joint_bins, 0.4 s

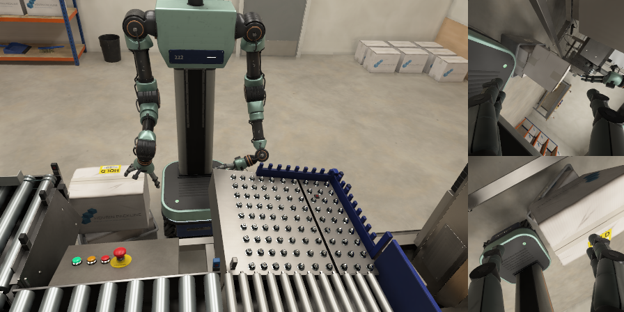R joints -1 -4 87 -14 -103 113, 343 -256 612, -28 -18 -94, -35 -89 28, 126, tips 0 -75 145, 12 74 147, -12 74 147. L joints -11 8 50 -94 74 -112, 241 103 534, 9 -92 -39, 48 -30 82, 126, tips 0 75 145, 12 -75 147, -12 -74 147. Torso joints 653. Camera 1452 -63 1613, -77 15 -62, 14 99 7

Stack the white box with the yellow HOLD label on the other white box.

115 123 163 121 146 135 254 128 128 128 128 128 128 128 128 128 128 128 128 128 128 128 255 128 128 128 128 128 128 128 128 128 128
